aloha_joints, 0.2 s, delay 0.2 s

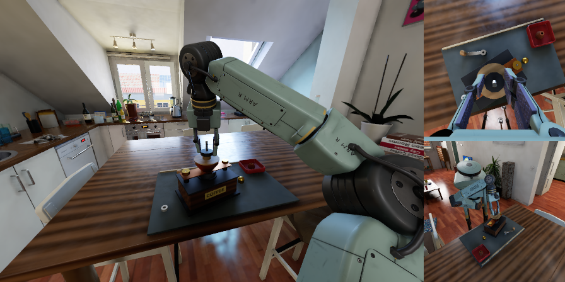R joints 41 124 -52 93 -69 108 56, 656 132 184, 37 6 -93, 18 -98 0, 39. Torso joints 599. Base. Head 13 19. Camera 247 21 351, 92 21 -32, 22 -97 0
[0.723, 2.164, -0.906, 1.615, -1.207, 1.888, 0.972, 0.32, 0.599, 0.000, 0.000, 0.000, 0.226, 0.331]

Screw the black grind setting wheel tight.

[0.680, 2.056, -0.827, 1.621, -1.248, 1.933, 0.773, 0.45, 0.600, 0.000, 0.000, 0.000, 0.225, 0.331]
